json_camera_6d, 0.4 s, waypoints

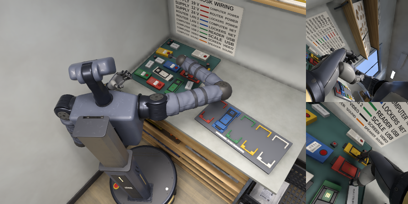R 251 -200 1468, 15 58 80, 64 -68 37, 68, tips 15 5 125, 24 88 125, 6 88 126, -10 40 66, -21 39 59. L -154 -116 1196, 65 20 -73, -43 89 -14, 52, tips 15 -14 124, 21 -80 125, 4 -80 125, -12 -81 122, -27 -83 109. Base. Camera 1154, -15 -58 -80
{"right": {"position": [0.251, -0.200, 1.468], "rotation": [-0.757, -0.453, 0.470, 0.635, -0.677, 0.371], "gripper": 0.068, "thumb": [0.015, 0.005, 0.125], "index": [0.024, 0.088, 0.125], "middle": [0.006, 0.088, 0.126], "ring": [-0.010, 0.040, 0.066], "little": [-0.021, 0.039, 0.059]}, "left": {"position": [-0.154, -0.116, 1.196], "rotation": [-0.626, -0.403, -0.667, -0.427, 0.893, -0.140], "gripper": 0.052, "thumb": [0.015, -0.014, 0.124], "index": [0.021, -0.080, 0.125], "middle": [0.004, -0.080, 0.125], "ring": [-0.012, -0.081, 0.122], "little": [-0.027, -0.083, 0.109]}, "base": [0.000, 0.000, 0.000]}

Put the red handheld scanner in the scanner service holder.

{"right": {"position": [0.258, -0.182, 1.493], "rotation": [-0.757, -0.454, 0.470, 0.636, -0.676, 0.371], "gripper": 0.068, "thumb": [0.015, 0.005, 0.125], "index": [0.024, 0.087, 0.125], "middle": [0.006, 0.088, 0.126], "ring": [-0.010, 0.040, 0.066], "little": [-0.021, 0.040, 0.059]}, "left": {"position": [-0.154, -0.116, 1.196], "rotation": [-0.627, -0.403, -0.667, -0.427, 0.893, -0.140], "gripper": 0.052, "thumb": [0.015, -0.013, 0.124], "index": [0.021, -0.080, 0.125], "middle": [0.004, -0.080, 0.125], "ring": [-0.012, -0.080, 0.122], "little": [-0.028, -0.084, 0.110]}, "base": [0.000, 0.000, 0.000]}
